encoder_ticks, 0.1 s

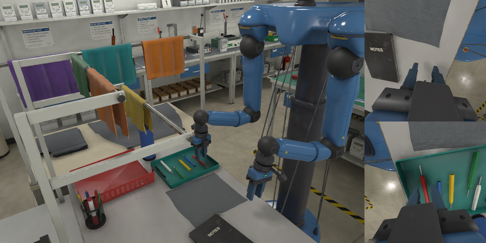R joints 7 -10 118 0 -106 -96, 370 -250 53, 2 0 -100, 100 -1 2, 31. L joints -16 -11 122 -2 -100 -77, 392 133 80, 20 -2 -98, -98 5 -20, 38. Torso joints 675. Base. Camera 1057 674 834, -48 -76 -45, -83 56 -5
2128,1933,3388,2051,838,953,31,1863,1926,3440,2024,910,1168,38,675,0,0,2048

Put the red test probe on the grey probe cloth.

2134,1944,3369,2045,829,945,31,1875,1941,3435,2024,883,1154,38,675,0,0,2048
